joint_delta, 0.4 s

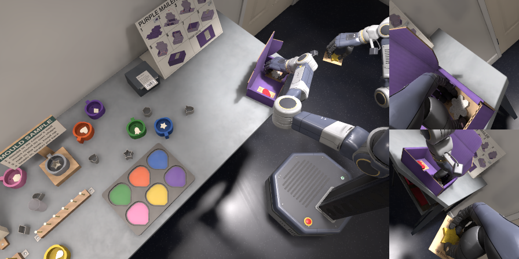R joints 58 19 -32 120 39 -104 -30, 404 -274 121, 0 0 -100, 90 44 0, 25, tips 16 25 124, 21 66 126, 4 64 126, -12 59 121, -28 61 109. L joints -1 71 -98 65 38 -62 77, 563 -83 19, 0 0 -100, -99 11 0, 46, tips 15 -15 124, 21 -77 125, 3 -77 125, -13 -75 121, -27 -78 110. Torso joints 573. Base. Camera 279 775 1183, 28 -29 -92, -71 -70 1

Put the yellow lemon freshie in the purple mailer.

R500500500500500500500485t501510498i499491498m501498499r500500500l500500500 L505508507513505487496496t501493499i500501500m501500500r500499500l500499500 B500500500
